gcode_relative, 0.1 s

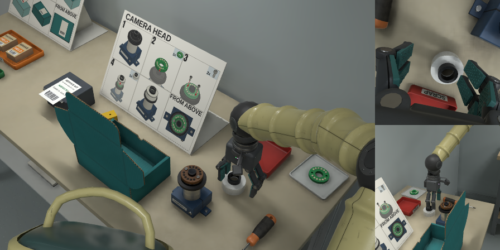R 692 104 841, 0 0 -100, 3 100 0, 86. Camera -58 -207 1832, 60 39 -70, 54 -84 1

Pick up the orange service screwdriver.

G91 G1 X-12.3 Y-16.9 Z3.8 A-0.1 B0.1 C-1.3 S86.1
